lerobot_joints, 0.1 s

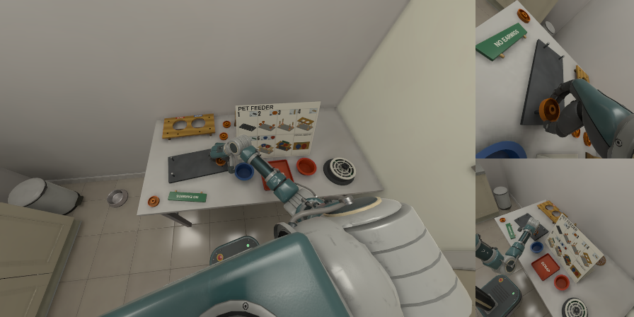R joints 13 18 -22 87 39 -58 -49, 533 -85 84, 18 -10 -98, 50 87 0, 46, tips 15 15 124, 24 76 126, 6 75 125, -10 43 56, -22 42 51. Torso joints 915. Base. Camera 117 -26 800, 47 -17 -86, -35 -94 0
{"j1.pos": 13.0, "j2.pos": 18.0, "j3.pos": -22.1, "j4.pos": 86.9, "j5.pos": 39.1, "j6.pos": -57.7, "j7.pos": -49.0, "grip.pos": 48, "thumb_x.pos": 15.1, "thumb_y.pos": 14.7, "thumb_z.pos": 124.3, "index_x.pos": 24.2, "index_y.pos": 75.9, "index_z.pos": 125.7, "middle_x.pos": 6.4, "middle_y.pos": 75.1, "middle_z.pos": 125.5, "ring_x.pos": -10.5, "ring_y.pos": 43.0, "ring_z.pos": 55.7, "little_x.pos": -22.0, "little_y.pos": 41.6, "little_z.pos": 50.8, "t1.pos": 915.4, "forward.pos": 0.0, "left.pos": 0.0, "turn_left.pos": 0.0}

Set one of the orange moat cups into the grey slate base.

{"j1.pos": 13.0, "j2.pos": 17.9, "j3.pos": -22.2, "j4.pos": 86.5, "j5.pos": 39.3, "j6.pos": -57.2, "j7.pos": -49.4, "grip.pos": 32, "thumb_x.pos": 16.2, "thumb_y.pos": 34.6, "thumb_z.pos": 121.1, "index_x.pos": 22.9, "index_y.pos": 65.8, "index_z.pos": 124.2, "middle_x.pos": 6.1, "middle_y.pos": 65.8, "middle_z.pos": 123.0, "ring_x.pos": -10.7, "ring_y.pos": 43.3, "ring_z.pos": 55.5, "little_x.pos": -21.6, "little_y.pos": 41.5, "little_z.pos": 50.8, "t1.pos": 915.4, "forward.pos": 0.0, "left.pos": 0.0, "turn_left.pos": 0.0}
